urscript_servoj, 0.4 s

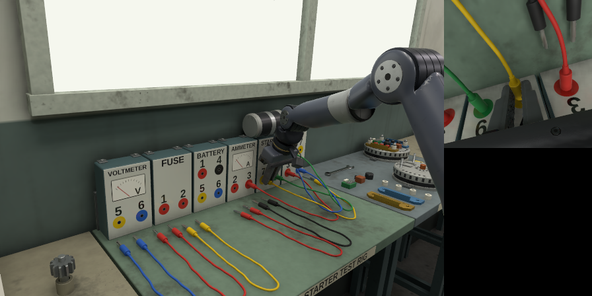R joints 3 48 60 7 49 -17, 705 -13 49, 38 7 -92, -19 98 0, 12. Torso joints 388. Base. Camera -78 557 423, 85 -44 -28, -45 -89 3
servoj([0.0506, 0.8380, 1.0539, 0.1176, 0.8609, -0.3001])
rq_move(227)
set_torso([0.388])
set_base([0.000, 0.000, 0.0000])

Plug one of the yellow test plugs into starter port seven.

servoj([0.0456, 0.8751, 0.9900, 0.1170, 0.8743, -0.2931])
rq_move(255)
